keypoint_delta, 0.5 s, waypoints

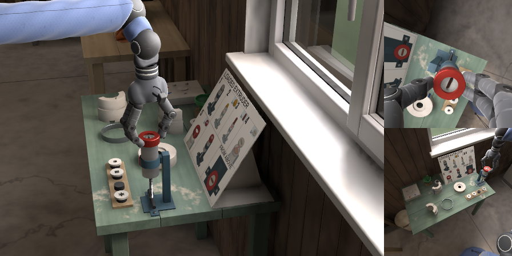R -119 756 1393, 0 100 0, -87 0 -49, 49, tips 0 -36 176, 15 35 178, -15 36 178. Base. Camera 990, 0 47 88, 100 0 0

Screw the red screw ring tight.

R500500498489499443510499557t500520494i500485496m500485496 B500500500
